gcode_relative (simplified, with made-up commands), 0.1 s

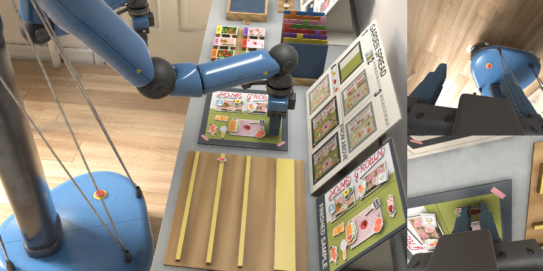R 598 -183 24, 0 0 -100, -35 -94 0, 19. L 301 290 36, 0 0 -100, 0 -100 0, 94. Base. Camera 168 -1175 953, 17 72 -67, 97 -23 0

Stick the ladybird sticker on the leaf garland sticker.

T1 G91 G1 X0.1 Y0.0 Z-2.3 A-0.1 B0.2 C0.0 S29.0
